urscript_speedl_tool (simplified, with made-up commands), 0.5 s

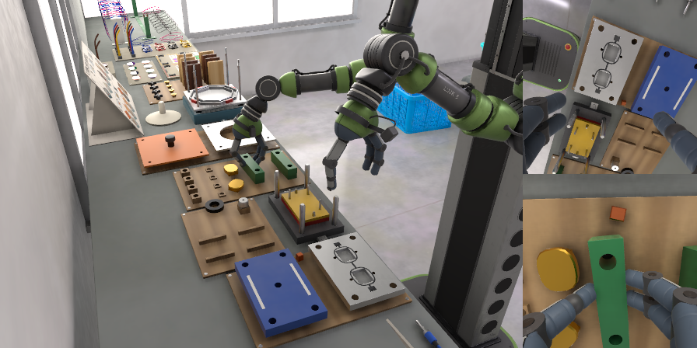R -57 699 1225, 1 100 0, 91 -1 41, 24, tips 0 -20 144, 12 21 146, -12 21 146. L 165 474 767, 0 100 0, -82 0 -57, 87, tips 0 53 145, 12 -51 147, -12 -51 147. Base. Camera 737, -1 52 85, 100 3 0

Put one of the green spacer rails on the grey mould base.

right: speedl(in_tool([-0.029, 0.004, -0.050, 0.01, 0.01, -0.31]), a=5)
right: rq_move(236)
right: set_thumb([0.000, 0.000, 0.000])
right: set_index([0.000, -0.002, 0.000])
right: set_middle([0.000, -0.003, -0.001])
left: speedl(in_tool([-0.001, 0.000, 0.000, 0.00, 0.00, 0.00]), a=5)
left: rq_move(78)
left: set_thumb([0.000, 0.000, 0.000])
left: set_index([0.000, 0.000, 0.000])
left: set_middle([0.000, 0.000, 0.000])
set_base([0.000, 0.000, 0.000])
